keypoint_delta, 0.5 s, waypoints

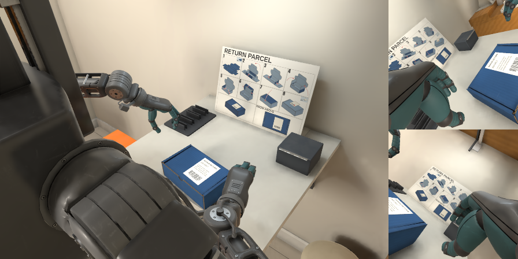R 88 592 545, 28 76 59, 30 -65 69, 46, tips 15 18 124, 21 77 125, 4 79 125, -13 77 122. L -142 555 796, 10 99 3, -97 10 -22, 43, tips 15 -18 124, 21 -76 125, 4 -76 125, -13 -75 122. Base. Camera 1525, -4 58 81, 100 8 0

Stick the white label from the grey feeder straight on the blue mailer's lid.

R452533527468504496444524496t500507500i500493500m500494500r500497500 L543519423487495505461509483t500493500i500510500m500510500r500509500 B500500500
